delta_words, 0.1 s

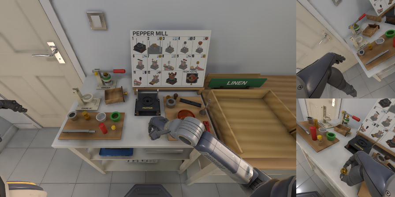R 16 543 255, -30 95 -11, -33 0 94, 10, tips 16 29 124, 16 63 126, 6 44 64, -10 42 58, -21 41 52. L -477 382 219, 0 100 0, 0 0 -100, 96, tips 15 12 123, 21 -106 124, 4 -106 125, -13 -107 122, -28 -104 102. Base. Head 0 49. Camera 579, 0 75 66, 100 0 0

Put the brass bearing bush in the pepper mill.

R left 3 up 2 away 5 tipaway 3 tipright 9 close 10t501505499i501494499m500500500r500500500l500500500 L right 0 tipaway 0 E501500
